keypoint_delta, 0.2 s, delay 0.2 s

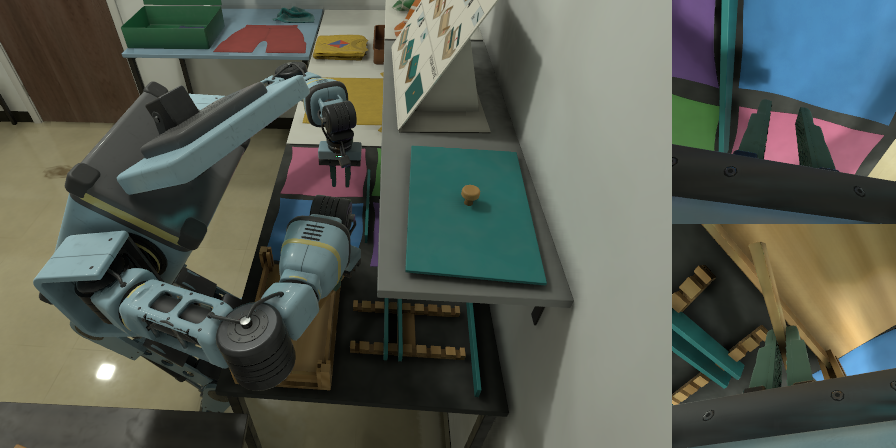R -27 806 642, -1 100 0, -86 -1 51, 7. L -7 811 1004, 0 100 1, -100 0 9, 26. Base. Camera 910, -2 70 72, 100 3 0

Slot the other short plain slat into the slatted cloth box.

R480494527491500509510499511 L500500500
